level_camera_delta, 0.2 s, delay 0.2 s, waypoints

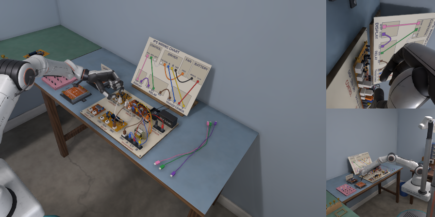R -157 827 1009, 71 50 -49, 62 -12 78, 8, tips 24 46 155, 25 88 157, 9 62 102, -14 58 92, -30 55 84. Base. Camera 1719, 7 66 74, 99 -11 0

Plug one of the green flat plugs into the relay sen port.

R485466510501500500499t500501500i500500500m500500503r500499501l500500499 B499501500
